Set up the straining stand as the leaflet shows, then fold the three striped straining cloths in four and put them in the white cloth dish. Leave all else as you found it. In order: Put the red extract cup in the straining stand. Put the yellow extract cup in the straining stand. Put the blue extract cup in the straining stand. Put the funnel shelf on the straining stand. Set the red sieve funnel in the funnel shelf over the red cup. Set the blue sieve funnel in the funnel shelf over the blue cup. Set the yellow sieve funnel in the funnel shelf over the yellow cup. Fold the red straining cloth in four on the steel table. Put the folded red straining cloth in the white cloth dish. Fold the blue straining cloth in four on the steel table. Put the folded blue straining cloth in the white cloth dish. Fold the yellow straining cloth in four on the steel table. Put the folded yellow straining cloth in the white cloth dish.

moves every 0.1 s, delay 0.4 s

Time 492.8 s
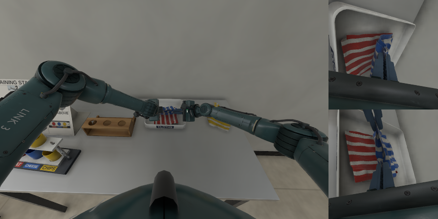C543 R517631385436556553500431573003e593574297 L492631384512572568496432573003e442540313 E500543

R501507495497501499500 L500506495
R501506496498500499500 L500505496498501501500
R501504496498500500500 L499504497
R501503497 L499502498499500500500
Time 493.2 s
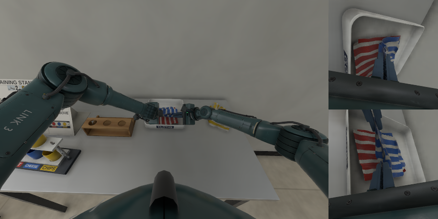C543 R517635381435558549500435576003e593575296 L492635381512576564499436577003e443541313 E500543

hold
hold
R501501500 L500500500
hold
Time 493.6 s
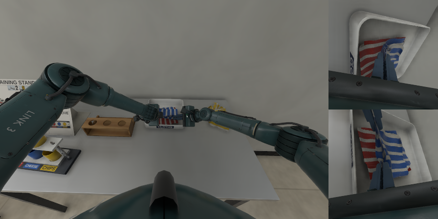C543 R517637379436560547500438578003e593576296 L492637379512578562500438578003e443541313 E500543

hold
R501501499 L500500499
R501501498499500499500 L500500497499500499500
R501501496e503492503 L500500496499499499500
R501500496499501499500e504491502 L499499496499498499500
R501500496e503494501 L499499496499498499500
R501501496 L499500496499498499500
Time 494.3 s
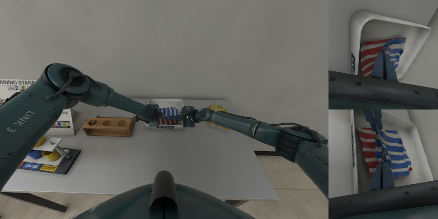C543 R517638379435560547500438579003e593576296 L492638379512578561500438579003e443541313 E500543

R501500497499501499500 L499500497499499499500
R501500497 L499500498
hold
hold
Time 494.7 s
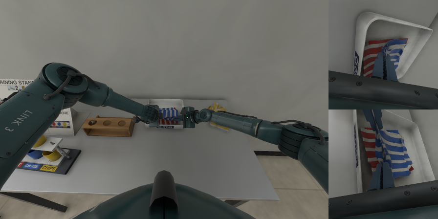C543 R517638377436561547500439579003e595574297 L492638377512579560497440580003e442541313 E500543

R501501500
hold
hold
R501501500500500500510 L500499500500499500510
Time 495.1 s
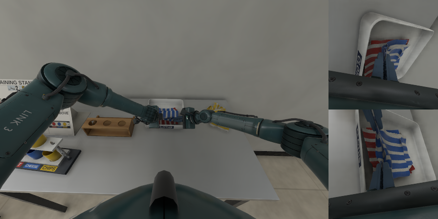C543 R517638376437562547500440580003e595572297 L492638376512579560496440580003e442541313 E500543

R501501500500500500505 L500499500500499500505
R500500500500500500505 L500500500500500499506
L500500500
hold
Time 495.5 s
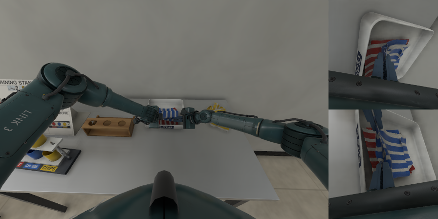C543 R517638376437562547500440580003e595572297 L492638376512579560496440580003e442541313 E500543

hold
R500500500500500500506 L501500500500500500506
hold
L500500500
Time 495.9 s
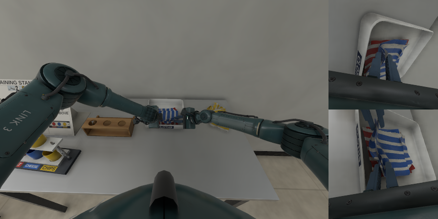C543 R518638376437562547500440580012e595572297 L492638376512579560495440580012e441541313 E500543

R501499499 L499499499
R502498498 L499497498
R504496497 L499495497
R505494496 L500493495
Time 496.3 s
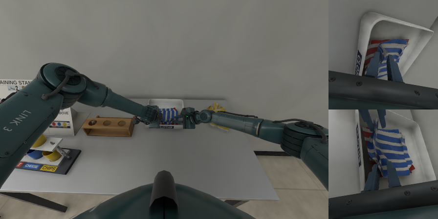C543 R518638376437562547500440580018e595572297 L492638376512579560495440580018e442541313 E500543

R506492496 L499492494
R507491495 L499491493
R508490494 L498490494
R507489495 L497489494
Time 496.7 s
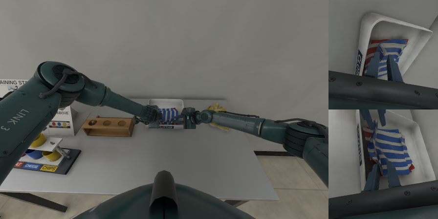C543 R519637375437562547500440580018e597571297 L491637375512579560495440580018e441540313 E500543

R506488496 L497489494
R506489495 L498489494
R507489495 L498490494
R507490496 L498490495
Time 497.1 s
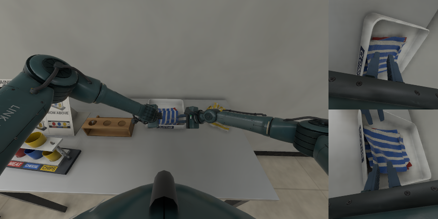C543 R522633373437562547500440580018e601568295 L491633372512579560495440580018e438536312 E500543

R505490496 L498491496
R504491497 L498492496
R503493498 L498494496
R503495498 L499495497
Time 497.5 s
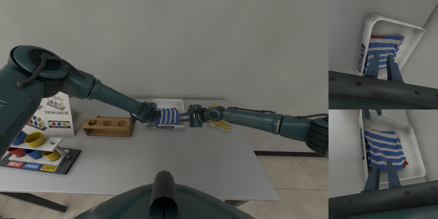C543 R525628371437562547500440580018e606564294 L490628370512579560495440580018e436531312 E500543

R503496498e503493500 L499495499
R502497499e502495500 L499497499
hold
hold
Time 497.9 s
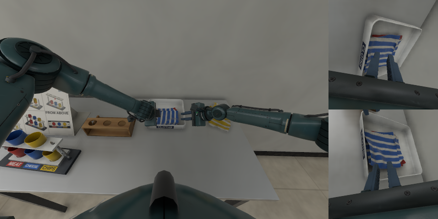C543 R527624369437562547500440580018e608561292 L489624368512579560495440580018e434528311 E500543

hold
R504498499499500498500 L500498498499499500500
R508496498498500496503 L499495496499496499500
R512494498498499493500 L498492495499494498500
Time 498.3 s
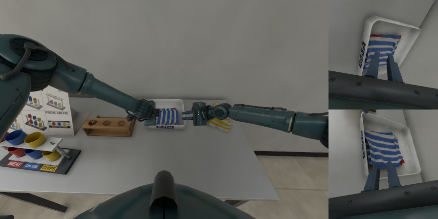C543 R528623369437562547500440580018e609560292 L489623367512579560495440580018e433527311 E500543

R517494498497498491504 L497490494498492498500
R521491497496498489500 L497487491497489497500
R526489496495498486503 L496485489497487496503
R530488495495498484500 L495482488497486495500
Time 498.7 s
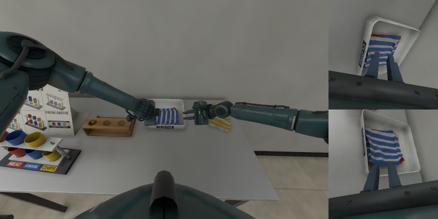C543 R530622368440565546497441581021e610558292 L488621366511580560491441580018e433526310 E500543

R532488495494498483503e504477499 L495482487496485495500
R532490496494495484500e502480500 L495484487496484494500
R532495497495492486500 L495486487496484493500e488497496
R530501496496490488500 L496488487497484492500e486500497
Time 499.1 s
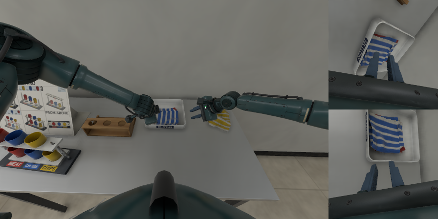C543 R540618367452578539484448584026e613551291 L487615362505582558474445580021e431522309 E500543

R529503497496489490500 L496491488497484491505
R530505498496488490500 L497491488497484491500
R530505498496488491504 L497491488497484491505
R529505498496488491500 L497491487497484491500
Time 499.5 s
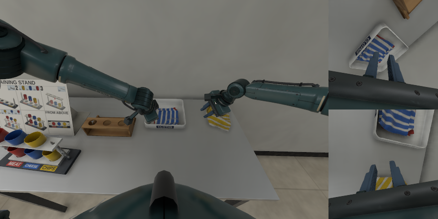C543 R555614365468590529466460585029e614543291 L485608356500584554450454573021e427518307 E500543

R529505498496487490505 L496491487497484491500
R529505498496487490500 L497491488497484491500
R529505498496488491500 L497492489498484491505
R526509498496490492500 L497492489498484491500
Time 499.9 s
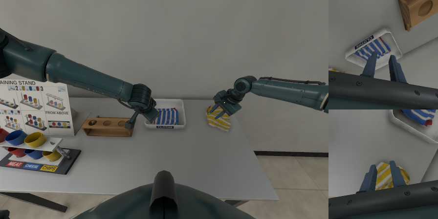C543 R568616364478596519446472579033e615542290 L483604350499587550427465559027e422518306 E500543

R521514499497491493500 L497493489498484491500
R517518500497492495500 L498493490498484492500
R515520500497493496500 L498494491498484492505
R513519500498494497500e494506505 L499495492498485493500
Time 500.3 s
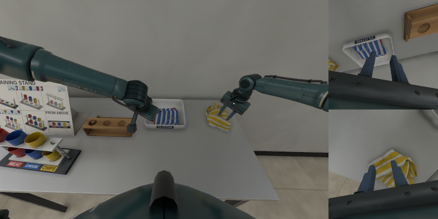C543 R581619363489599510429485568035e614543291 L482600345499589546411479540032e418517304 E500543

R511518500498495497500e494505504 L499496492498487494500
R510515500498495497500e495506504 L499496494498489494500e497497497
R508513500498496498500 L499496495499490495500
R507511500499497499500 L499496495499491496500
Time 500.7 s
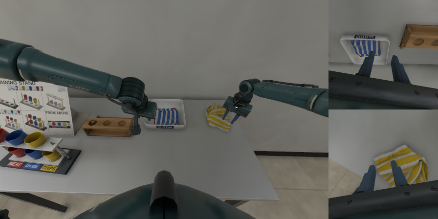C543 R588627363495600504420494560035e612546293 L481597341500590544402492517037e414517302 E500543

R506509500499497499500 L500497496499493497503
R505507500499498498500 L500498497499495498500
R503505500500499499500 L499499498500497498500
R502503500500499500500 L499499499500498499500
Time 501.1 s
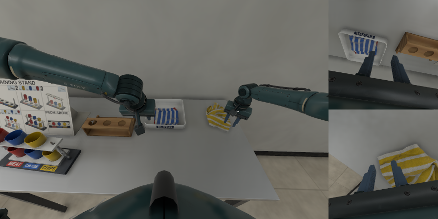C543 R592633363498600501416498554035e609549295 L480595338500591542400500500037e413516301 E500543

R501500500 L500500500
hold
hold
hold
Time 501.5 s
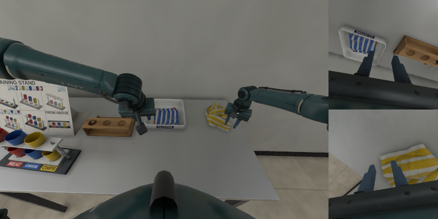C543 R594636363500600500414500552035e608551295 L480594337500591541400503493040e412516301 E500543

hold
R500503500
R500507500
R500510500
R500513501
R500515501
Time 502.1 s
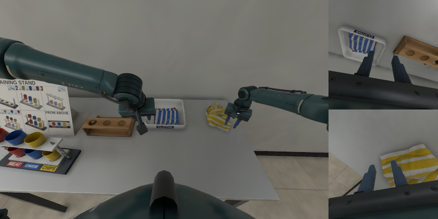C543 R594636363500600500414500551035e608551295 L480594337500591541400503492040e412516301 E500543

R500514501
R501512500
R500510500
R500508500
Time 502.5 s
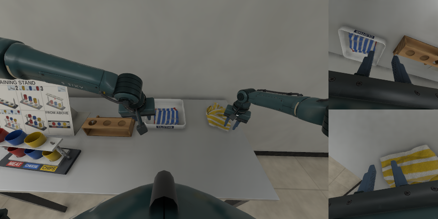C543 R594640363500600500414500552035e607553296 L480594337500591541400503492040e412516301 E500543

R500505500
R500502500
hold
hold
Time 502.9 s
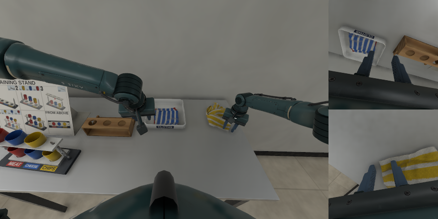C543 R595645363500600500414500552035e605557297 L480594337500591541400503492040e412516301 E500543

R500502500500500499496
R500502500500500499492
R500502500
R500502500499500500497
hold
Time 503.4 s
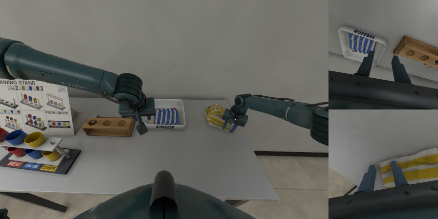C543 R594646363499600500414499551035e604557297 L480594337500591541400503492040e412516301 E500543

R500502500500500500494
R499502500
R500502500500500499497
R499502500
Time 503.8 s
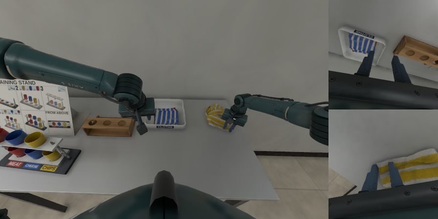C543 R594646364500600500414500551024e604558297 L480594337500591541400503492040e412516301 E500543

R499502500499500500496
hold
R500502500500500500497
R499502500
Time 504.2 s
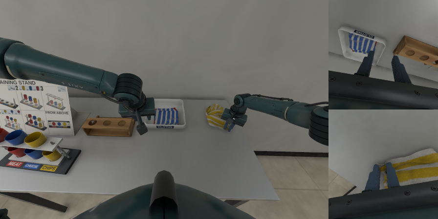C543 R594646364500600501414500552015e604558297 L480594337500591541400503492040e412516301 E500543

R499502499500500500497
R499502500
hold
R499502500
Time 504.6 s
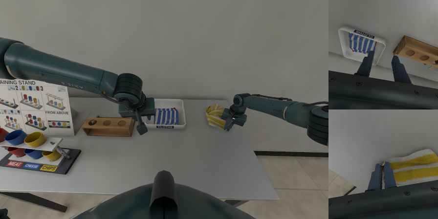C543 R593646364500600500414499552006e603558298 L480594337500591541400503492040e412516301 E500543

R499502500499500499497
hold
hold
R500501499
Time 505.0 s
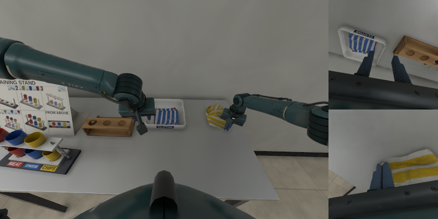C543 R593646364499600501414499552002e603558298 L480594337500591541400503492040e412516301 E500543

hold
hold
R500499500 L500500500500499499500
R500497500
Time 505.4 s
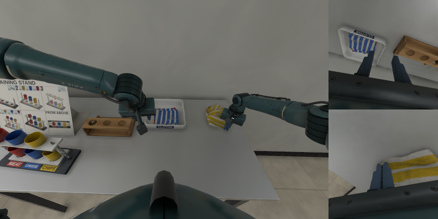C543 R593646365500600500414500552002e602558298 L480594337500591541400503492040e412516301 E500543

R500493501 L501499500500498499500
R499489501e503490499 L501499500501496499500
R499487501e503489500 L501499500501495498500
R499485502 L502499500500495497500
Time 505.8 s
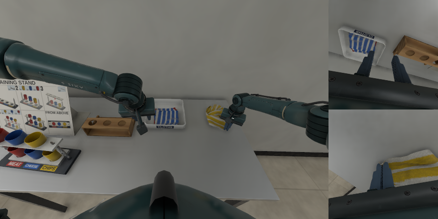C543 R593646364500600500414500552002e603558298 L480594337500591541400504492040e412516301 E500543

R499482502 L502499500500494497500
R499480502500499500500 L503499499501493497500
R498479502501497500500 L505499499501492495500
R497478503501494500500 L505498498500491493500
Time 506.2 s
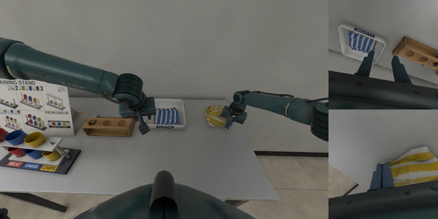C543 R592642365500600500414500552002e604554298 L480594337500591542401506487040e412516301 E500543

R497476504501491500500 L506498498500489491500
R496475505501489500500 L508498498501488490503
R496474505502488500500 L509497497501488490500
R496473505502488500500e503484498 L509497497500487489504
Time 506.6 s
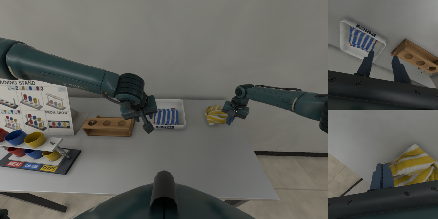C543 R592633366500600500413500550002e606550297 L482593336501591542404512476040e413517301 E500543

R496472505502488499500 L509497498500486488500
R495472505502488499500 L509497498500487489500
R496472505502487500500 L509497497500487489500
R496472504502486499500 L509497497500487489500
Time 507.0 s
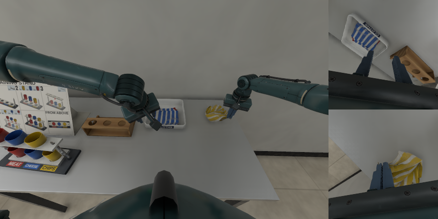C543 R590622368500600503407499535002e608545296 L485592335506590544412525460043e412518301 E500543

R495472502502485498500 L508498497499487489500
R494473501502483498500 L508498498498488489503
R495474501502483498500 L508498498498489489500
R496474500502483498500e502485496 L508498498498489489504
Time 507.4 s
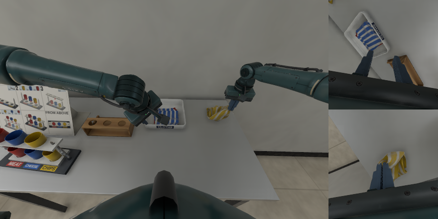C543 R588610370500600506401499517002e609539296 L489591334512588546428540443044e411521302 E500543

R495473500502482498500 L508498498498489489500
R494473500502482498500 L508498498498489489500e501505501
R495474500502482498500 L509498498497489489500e501503501
R495473500503482498500 L509498498497489489500
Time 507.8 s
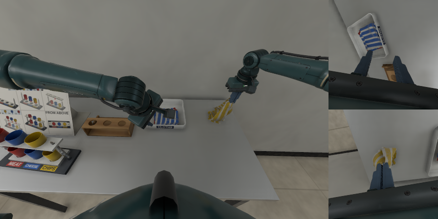C543 R586598370501600510400502492002e610534294 L493590333518587547448549430047e410524302 E500543

R494474500503482498500 L508498498498488489500
R494474500502482498500 L508498498498488489503
R493478498501483497500 L508498498497490490500
R491479496502483496500 L509500498496492491500
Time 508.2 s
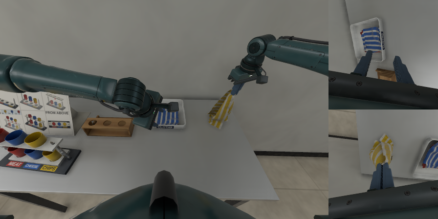C543 R584586370501599514406506465002e610529293 L497589332525585547469553421048e410526303 E500543

R490481494502483495500 L509500498496492491500
R490483493501483495500 L508500498497492492500
R489484493501482495500 L509500498497493492500
R489483493501483495500 L509500498496493492503
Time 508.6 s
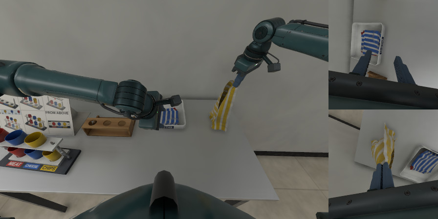C543 R581574370500599517419510442002e611525292 L500588331530582549492553415051e410530304 E500543

R490484493501483496500e500490496 L509500498496493491500
R490483493502482496500 L509500499496493491500
R489483493502483495500 L508500498496492492500
R489483493501483495500 L509500498496492492500
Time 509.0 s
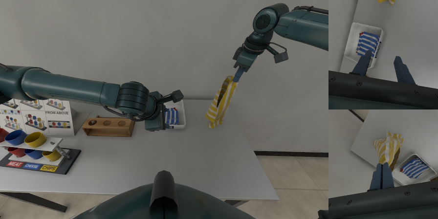C543 R576566367503598520439518423002e611522291 L504588331535580548509548413051e411533304 E500543

R489484493501483495500 L509500498496493491500
R489484493502483495500 L509500499496493491500
R488485493502483495500 L508500499496493492500
R488488493501483494500 L508500499497493492503
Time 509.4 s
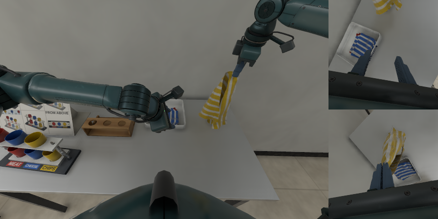C543 R572559364504597524463524410002e611518289 L508588330539579547525540412054e412537305 E500543

R488491492500483494500 L508501499497494492500
R489493492500485494500e497492499 L507501499496495493500e501506500
R489494492500486494500 L507501499496495493500e500506500
R489494493500486495500 L506501499497496493500e502506500
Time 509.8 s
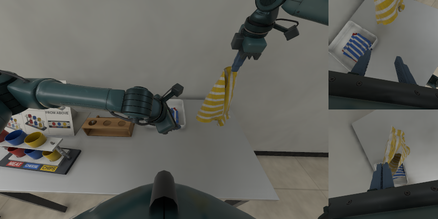C543 R567552361505596527489528405002e610515289 L512588329544576547540531414054e413542306 E500543

R489495494500487495500 L506501499497496494500e500509500
R491495494500488495500 L505500499497496494500e501510499
R491494494500489496500 L505500499498496495500e501506500
R492497494500490496500 L505502499498497495500
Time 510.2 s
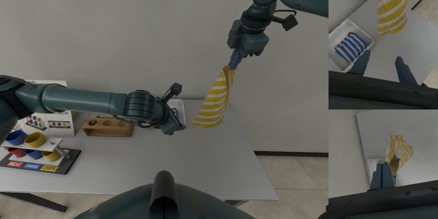C543 R562549357508595529515528405002e609513288 L516589329549573547550520416057e414546306 E500543

R493496495500490496500 L505501499498497495500
R493496496500491497500 L504500500498497496503
R493497496500492497500 L503500499498498497500
R494498496500493497500 L503500500498498497500
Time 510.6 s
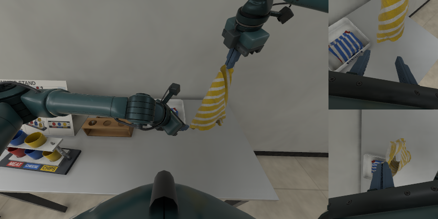C543 R557546354509595531535526410002e607511289 L518589328552571547557512419057e414549306 E500543

R495498497500494498500 L502501500498498497500
R496498497500495498500 L502501500499498497500
R497498497500495498500 L502500500499498498500
R497498498501496498500 L502500499499499498500
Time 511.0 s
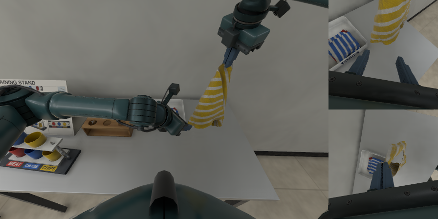C543 R554544352510594532548524416002e606510289 L520589328555569547561506421060e415551306 E500543

R498499499501497499500
L501500500500499499500
R499500500
hold
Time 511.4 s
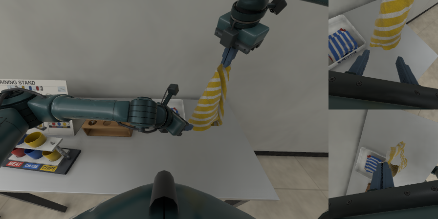C543 R552544351510594533556522420002e606509289 L521589328556568548563502423060e415553306 E500543

hold
hold
hold
hold
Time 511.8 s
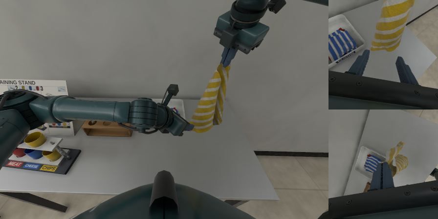C543 R551543351510593534558523422002e606509289 L521589328557567548564500424060e415554306 E500543

hold
hold
hold
hold
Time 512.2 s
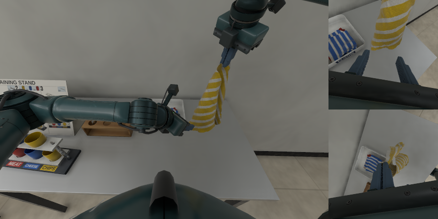C543 R551543351510593534558523422002e606509289 L521589328557567548564500423060e415554306 E500543

hold
hold
hold
hold
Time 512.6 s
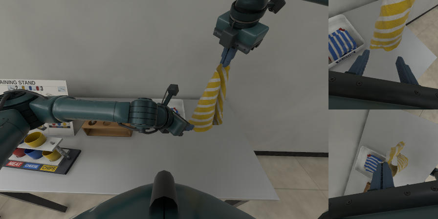C543 R551543351510593534558522422002e606509289 L521589328557567548564500423060e415554306 E500543

hold
hold
hold
hold
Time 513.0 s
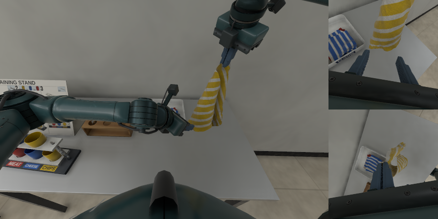C543 R551543351510593534558522422002e606509289 L521589328557567548564500423060e415554306 E500543

hold
hold
hold
hold
